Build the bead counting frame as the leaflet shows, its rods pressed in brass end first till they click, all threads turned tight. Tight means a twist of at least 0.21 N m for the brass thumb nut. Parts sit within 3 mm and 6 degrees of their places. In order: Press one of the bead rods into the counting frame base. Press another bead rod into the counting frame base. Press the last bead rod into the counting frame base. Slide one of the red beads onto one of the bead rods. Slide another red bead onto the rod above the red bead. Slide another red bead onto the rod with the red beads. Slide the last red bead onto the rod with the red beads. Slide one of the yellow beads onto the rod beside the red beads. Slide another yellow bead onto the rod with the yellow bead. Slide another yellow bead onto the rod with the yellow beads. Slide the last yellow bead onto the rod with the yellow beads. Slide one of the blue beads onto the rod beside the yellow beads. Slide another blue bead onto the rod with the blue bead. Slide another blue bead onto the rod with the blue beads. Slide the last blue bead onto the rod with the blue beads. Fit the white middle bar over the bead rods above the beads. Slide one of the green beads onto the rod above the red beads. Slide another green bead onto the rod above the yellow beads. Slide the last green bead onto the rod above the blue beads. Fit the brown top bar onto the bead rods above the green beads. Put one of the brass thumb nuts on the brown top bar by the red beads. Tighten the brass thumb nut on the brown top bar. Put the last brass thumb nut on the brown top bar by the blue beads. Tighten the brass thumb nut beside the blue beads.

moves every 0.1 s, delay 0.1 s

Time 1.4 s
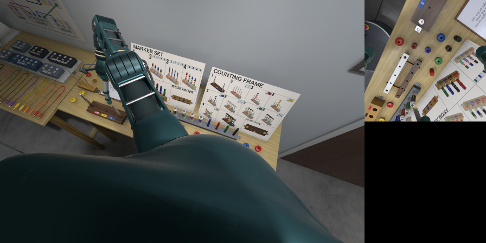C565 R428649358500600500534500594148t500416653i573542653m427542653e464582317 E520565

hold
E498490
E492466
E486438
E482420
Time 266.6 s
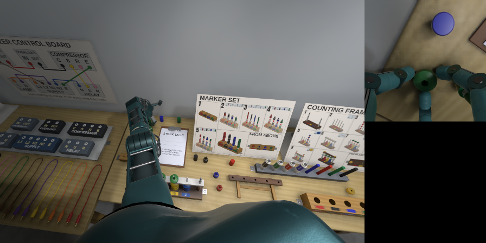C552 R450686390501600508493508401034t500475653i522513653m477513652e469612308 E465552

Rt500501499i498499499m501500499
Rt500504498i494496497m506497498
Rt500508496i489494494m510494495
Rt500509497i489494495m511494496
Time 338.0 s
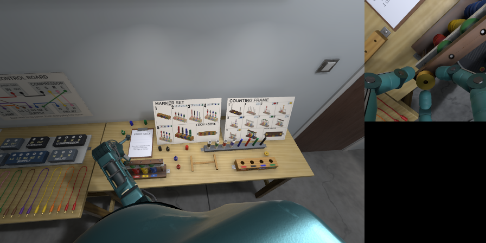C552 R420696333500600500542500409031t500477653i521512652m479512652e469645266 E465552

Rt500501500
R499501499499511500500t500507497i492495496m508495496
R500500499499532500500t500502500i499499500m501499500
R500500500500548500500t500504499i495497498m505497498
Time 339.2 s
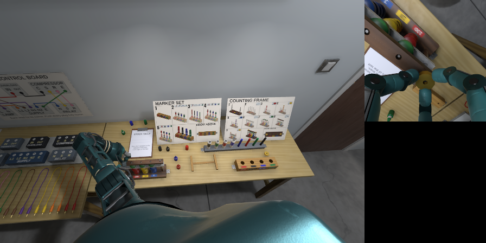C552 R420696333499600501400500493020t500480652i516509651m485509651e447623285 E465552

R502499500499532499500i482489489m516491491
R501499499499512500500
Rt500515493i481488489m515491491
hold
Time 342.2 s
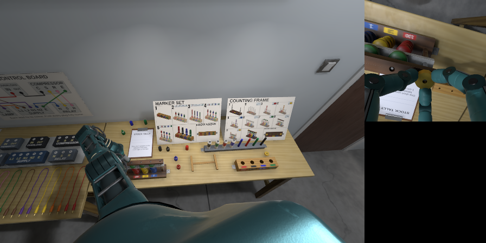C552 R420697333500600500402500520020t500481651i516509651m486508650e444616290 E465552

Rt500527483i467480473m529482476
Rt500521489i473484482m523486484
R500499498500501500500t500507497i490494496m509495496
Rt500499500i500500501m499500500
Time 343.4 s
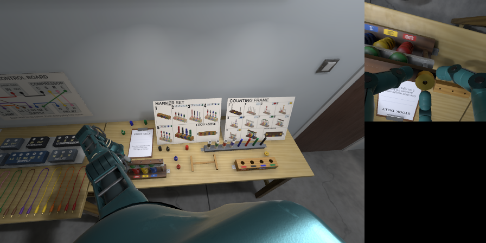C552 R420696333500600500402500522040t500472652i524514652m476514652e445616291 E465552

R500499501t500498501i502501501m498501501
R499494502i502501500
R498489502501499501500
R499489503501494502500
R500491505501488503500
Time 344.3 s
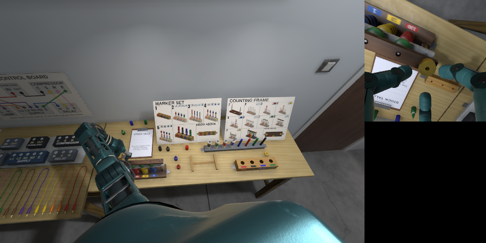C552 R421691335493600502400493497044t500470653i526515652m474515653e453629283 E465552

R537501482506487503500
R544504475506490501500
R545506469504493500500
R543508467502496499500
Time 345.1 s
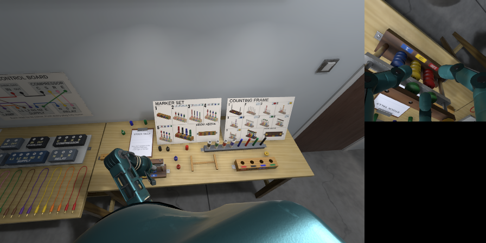C552 R456698315492599507402493479044t500470653i526515652m474515653e482650253 E465552

R539525483495507495500
R533521486496506496500
R523515490497504497500
R514510493498502497500
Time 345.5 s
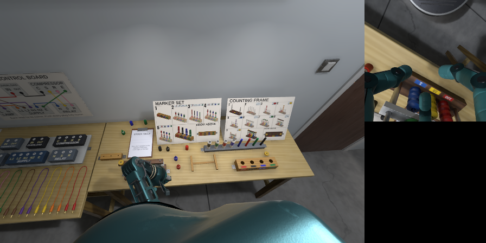C552 R472708308498600501401498489044t500470653i526515652m474515653e487652247 E465552

R507504497
hold
hold
hold
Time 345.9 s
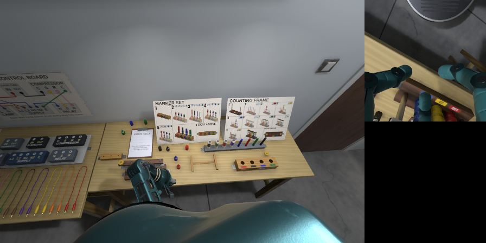C552 R475710307500600500401500490044t500470653i526515652m474515653e488652247 E465552

B500500499
B500500494
B500500487
B500500480
B500500473
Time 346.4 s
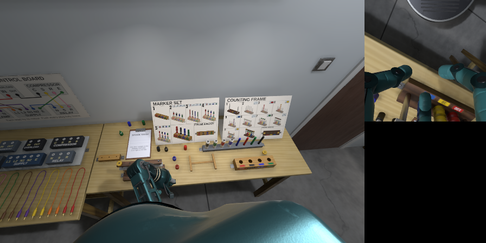C552 R475710307500600500401500490044t500470653i526515652m474515653e488652247 E465552

R501500501500501500500 B500500466
B500500460
B500500454
B500500448
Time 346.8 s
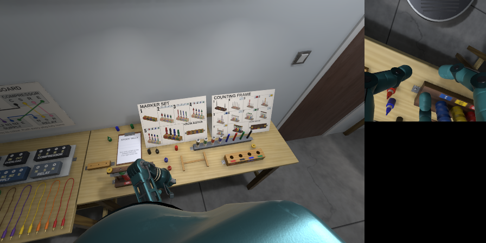C552 R475710307500600500400500491044t500470653i526515652m474515653e488652247 E465552

B500500443
B500500438
B500500434
B500500429
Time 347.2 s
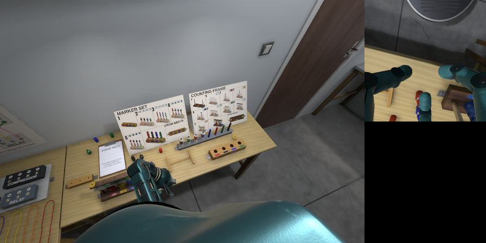C552 R475710307500600500400500491044t500470653i526515652m474515653e488652247 E465552

B499500425
B499500422
B500500420
B500500417
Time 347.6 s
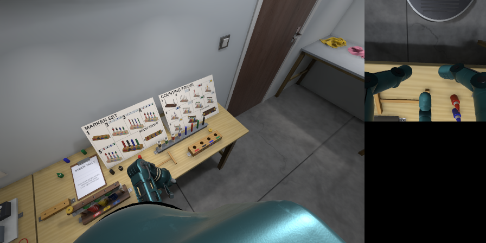C552 R475710307500600500400500491044t500470653i526515652m474515653e487652247 E465552

B500500416
B500500415
B500500415
R501500500 B499500415
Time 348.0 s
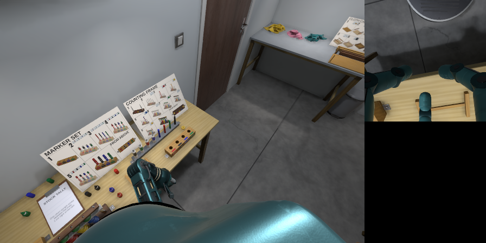C552 R475710307500600500400500491044t500470653i526515652m474515653e487652246 E465552

B500500416
B500500418
B500500420
B499500422
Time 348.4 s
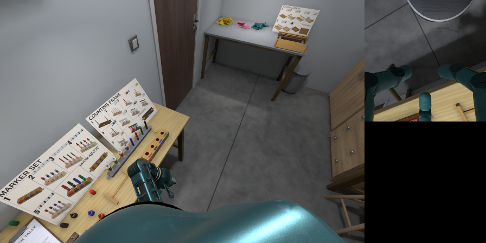C552 R475710307500600500400500491044t500470653i526515652m474515653e488652247 E465552

B500500426
B500500430
B500500434
R499500500 B500500439
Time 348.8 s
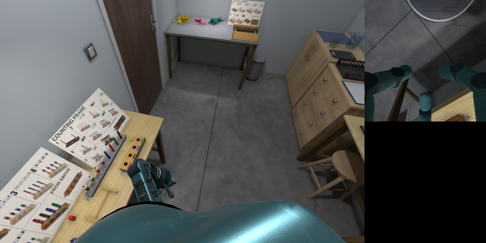C552 R475710307500600500400500491044t500470653i526515652m474515653e488652247 E465552

B500500444
B500500450
B500500455
B500500461
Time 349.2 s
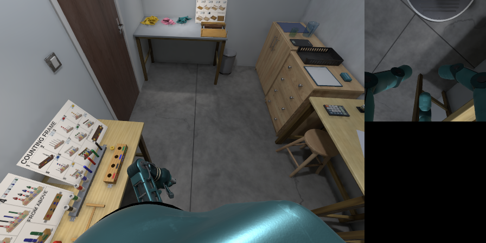C552 R475710307500600500400500491044t500470653i526515652m474515653e488652247 E465552

B499500468
B499500475
R499500499 B500500482
B500500489
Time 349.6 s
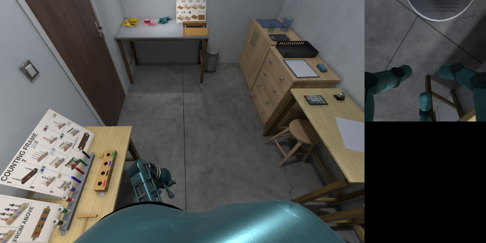C552 R475710307500600500400500491044t500470653i526515652m474515653e487652247 E465552

B501500495
B505500499
B514500501
B524500501
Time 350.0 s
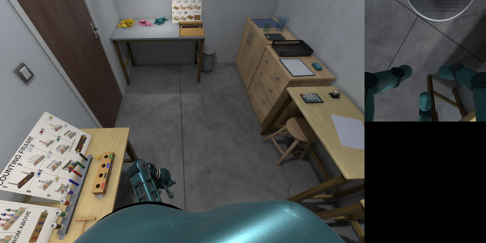C552 R474710307500600500400500491044t500470653i526515652m474515653e487652248 E465552

B534500502
B543500502
B551500502
B557500501
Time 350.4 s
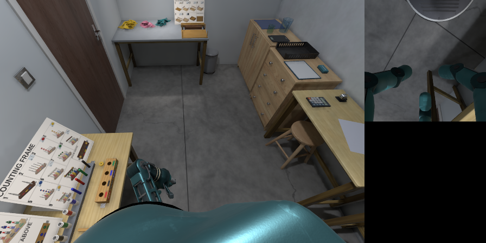C552 R474710307500600500400500491044t500470653i526515652m474515653e489652245 E465552

B562500501
B566500501
B568500501
B569500500
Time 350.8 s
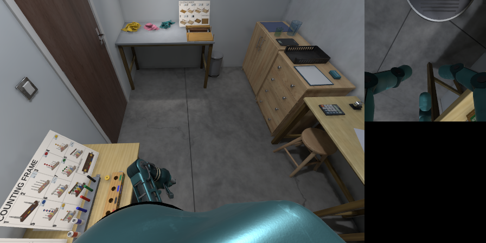C552 R474710307500600500400500491044t500470653i526515652m474515653e489652244 E465552

B567500500
B565500500
B561500500
B555500500
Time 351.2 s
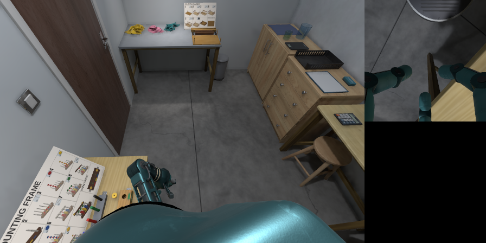C552 R475710307500600500400500491044t500470653i526515652m474515653e490652244 E465552

B548500500
B540500501
B531500501
B522500500
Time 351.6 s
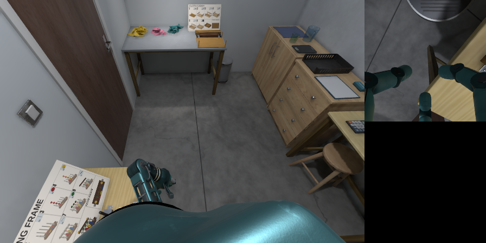C552 R475710306501600499400500491044t500470653i526515652m474515653e488652246 E465552

B512500500
B503500502
B499500511
B499500524
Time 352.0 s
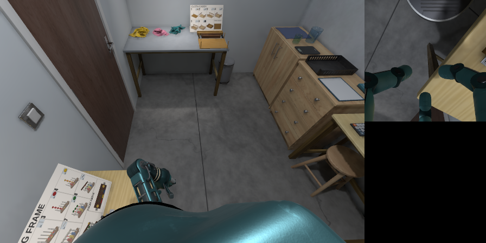C552 R475710306500600499400500491044t500470653i526515652m474515653e488652247 E465552

B500500538
R498501501500499500500 B500500549
B500500559
R499500500 B500500567
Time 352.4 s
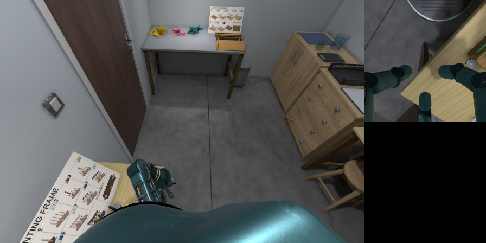C552 R474710307500600500401500490044t500470653i526515652m474515653e488652246 E465552

B500500572
B500500575
B500500576
R499500500 B500500575
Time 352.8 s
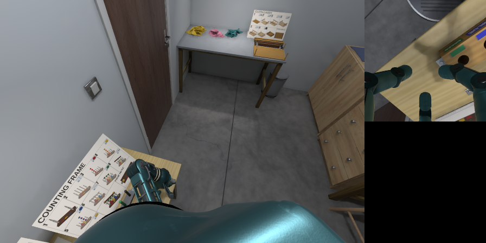C552 R474710307500600500401500490044t500470653i526515652m474515653e488652248 E465552

B500500571
R500500500 B500500565
B500500556
B500500546
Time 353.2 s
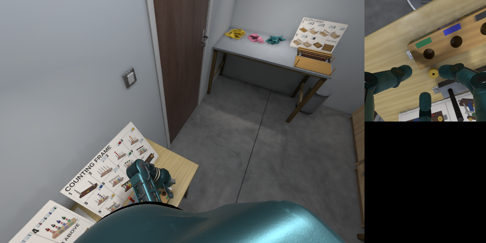C552 R474710307500600500401500490044t500470653i526515652m474515653e488652247 E465552

R501500500 B500500534
B500500521
B500500509
R501500501
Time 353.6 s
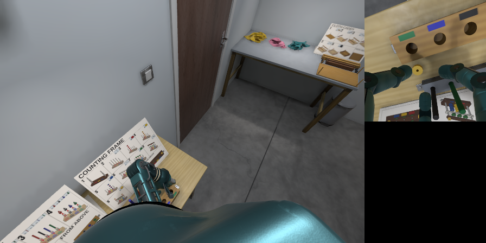C552 R474710307500600500401500490044t500470653i526515652m474515653e488652247 E465552

hold
hold
hold
E507500
E528500
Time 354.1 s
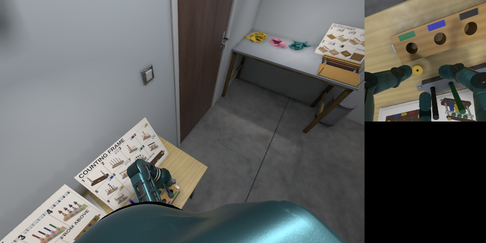C552 R475710307500600500401500490044t500470653i526515652m474515653e488652247 E465552

E560500
E594500
E621500
E637500
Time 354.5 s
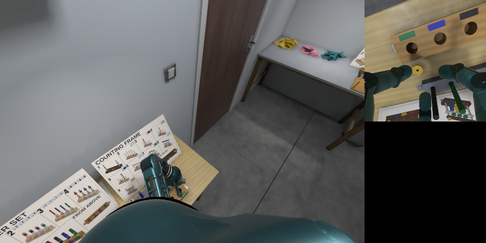C552 R491710310500600500401500510044t500470653i526515652m474515653e492652249 E477552

E640500
E629500
E606500
E572500
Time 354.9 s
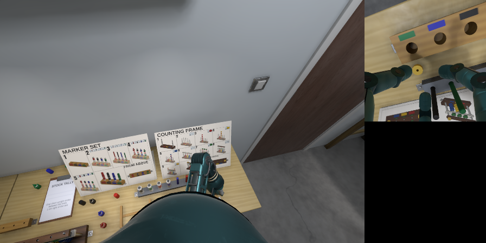C552 R538710301500600500423500564044t500470653i526515652m474515653e504652250 E511552

hold
hold
hold
hold
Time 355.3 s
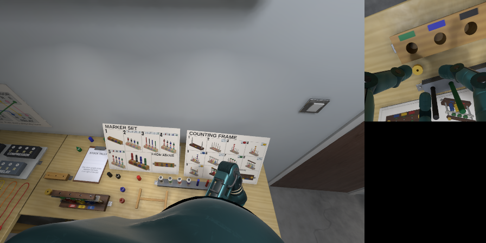C552 R554710289500600500441500581044t500470653i526515652m474515653e509652248 E525552

hold
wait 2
R504504501
R508508502
R515515506500501500500
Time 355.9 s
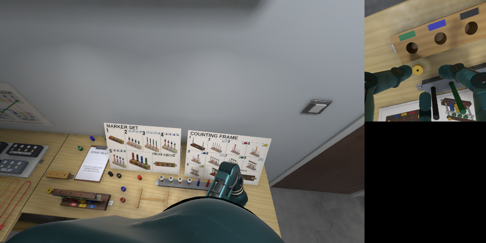C552 R555711289500600500441500581044t500470653i526515652m474515653e509652248 E525552

R521521510500502500500
R518523512
R512520513
R506515509
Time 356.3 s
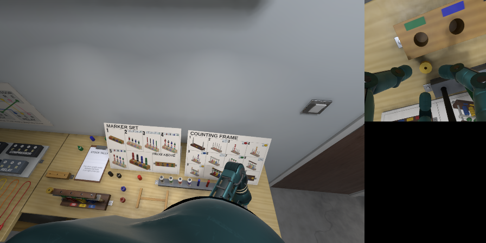C552 R562719293499600500443500582044t500470653i526515652m474515653e515650255 E525552

R502509505
R499504502
hold
R500500500
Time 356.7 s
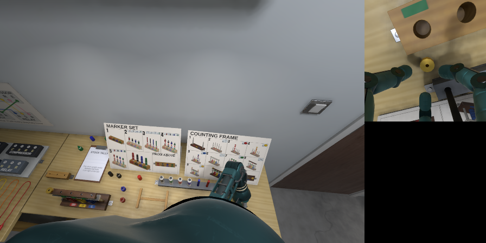C552 R564723296500600500443500582044t500470653i526515652m474515653e517649258 E525552

hold
R500501500
R499507500
R499515499
R499522499
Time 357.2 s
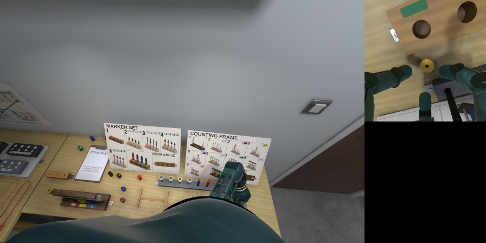C552 R563726296500600500443500582044t500470653i526515652m474515653e517649259 E525552

R500525500
R500521500
R500514500t500503500i498499500m503498500
R500507500t500509500i493496500m508496500
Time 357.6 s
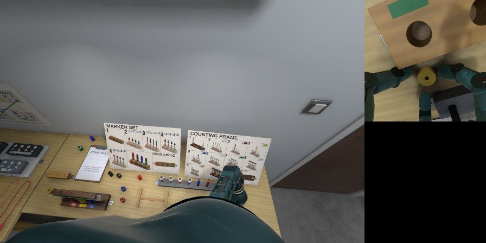C552 R563735295500600499443500582043t500470653i526515652m474515653e520648262 E525552

Rt500512500i490494500m511494500
Rt500508500i490494500
R499501499500500500500t500504498i495497498m505497498
R500501499t500507496i491495495m508495495
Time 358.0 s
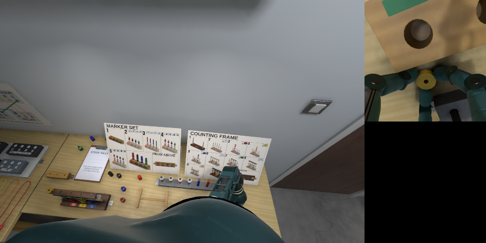C552 R564736296500600500443500582024t500480653i518511653m483510653e520648262 E525552

Rt500510495i488493493m511494493
Rm510494495
Rm509495496
R500495500
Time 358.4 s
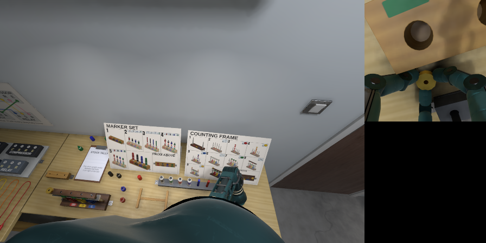C552 R563736295500600500443500582021t500481651i518510652m485509651e520648262 E525552

R500488500
R499475499
R498460498500499500500
R491455492500491500500
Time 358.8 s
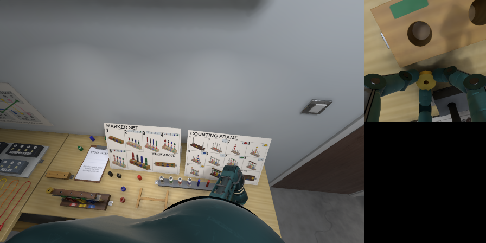C552 R563728295500600500443500582021t500481651i518510652m484509651e516649257 E525552

R479459483500480501500
R466469481499472501500
R456477487498468501500
R448483495498467501500
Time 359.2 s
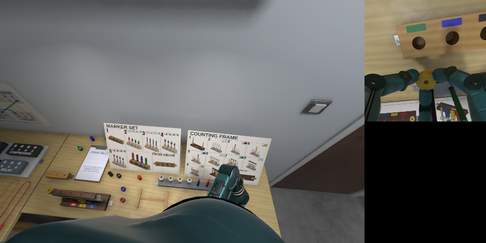C552 R555713290500600500424500565021t500481651i518510652m484509651e507652245 E525552

R442486503499466501500i489492495
R439488507499466502500i489492495
R439489508499466502500i489492495
R440488507500466503500i489492494
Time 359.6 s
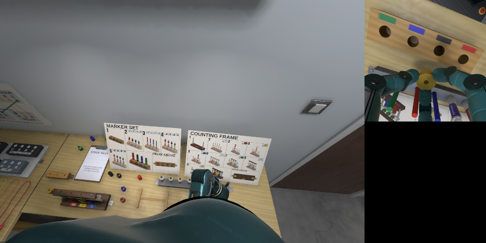C552 R531706290500600497402500521021t500481651i518510652m484509651e503652230 E525552

R441488507500465503500i489492494
R442487507499465503500i489491494
R442487506499466503500i489491494
R442487506500466503500i489491494
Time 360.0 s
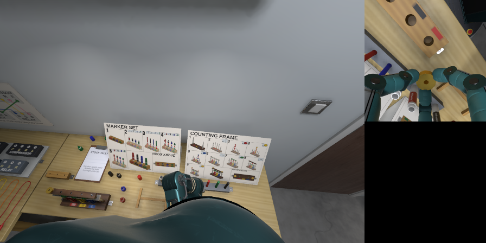C552 R506701293500600496405499470021t500481651i518510652m484509651e508651228 E525552

R442487504500466503500i489491494
R440487503500466503500i489491494
R439487502500466503500i489491494
R438487502500466502500i489491494m508495496
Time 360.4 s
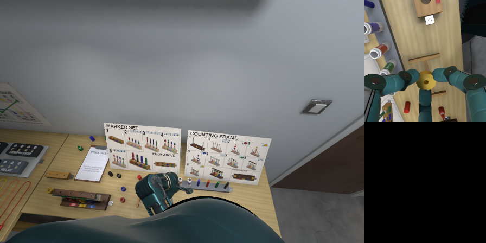C552 R481695295500600496431496428021t500481651i518510652m484509651e509652234 E525552

R438486501500466502500i489491494m508495496
R437485501500465502500i489491494m508495496
R437485500500465502500i489491494m508495496
R437486499501466502500i489491494m508495496
